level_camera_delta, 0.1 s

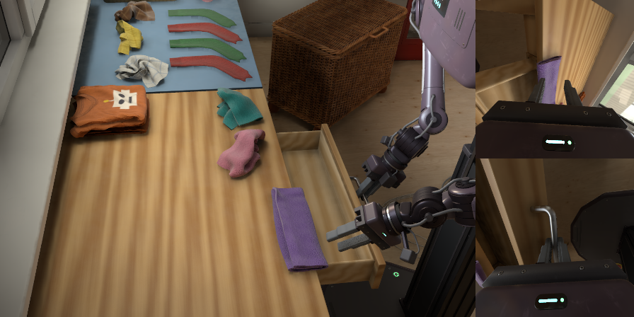R 376 1036 1070, -50 86 -7, 86 50 12, 12. L 240 876 759, -77 63 11, -64 -76 -9, 38. Base. Camera 1717, 2 65 76, 100 -3 0

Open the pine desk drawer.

R510500504501500499489 L500500500500500500500 B500500500
